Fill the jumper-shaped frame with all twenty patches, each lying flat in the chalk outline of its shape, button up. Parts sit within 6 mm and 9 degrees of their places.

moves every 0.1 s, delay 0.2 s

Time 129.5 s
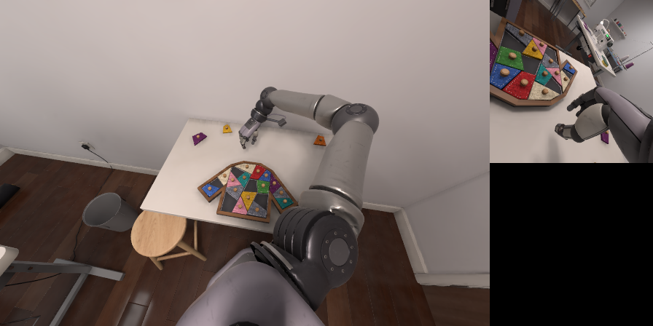C556 R504631371500600499407500463018t513518604i513561605m505536562r492533555e561566323 E460555

R496502554501548500500e488501506
R496506551501545500500
R496512544501539500500
R497518536501532500500
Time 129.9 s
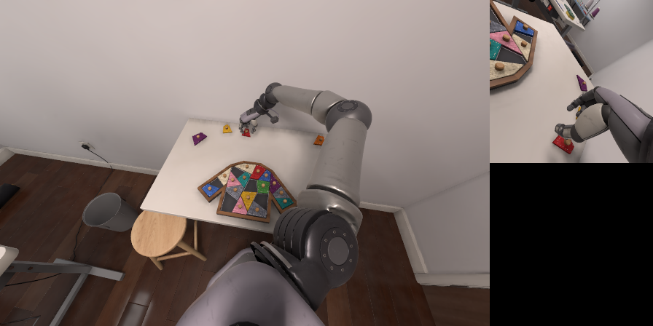C556 R503632388500600499401500512018t513518604i513561605m505536562r492533555e557566325 E460555

R498522524501522500500
R498522514501514500500
R499515506
hold
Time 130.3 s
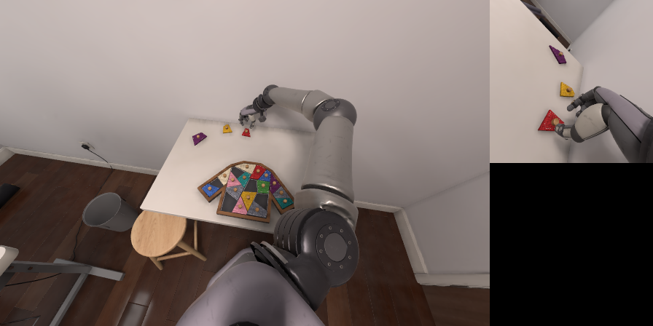C556 R503639400500600499412500547018t513518604i513561605m505536562r492533555e551568328 E460555

hold
R499500499
hold
hold
